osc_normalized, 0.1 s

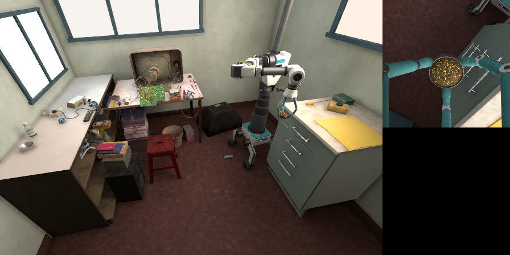R 550 -266 1009, 0 -1 -100, 0 100 -1, 53, tips 0 -32 198, 28 17 199, -29 17 199. Base. Camera 1379 -1166 1743, -76 21 -62, 29 96 -3

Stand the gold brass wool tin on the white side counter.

[0.000, -0.007, -0.002, 0.000, 0.000, 0.000, 0.56, 0.000, 0.000, 0.000, 0.000, 0.000, 0.000, 0.000, 0.000, 0.000, -0.014, -0.136, -0.003]
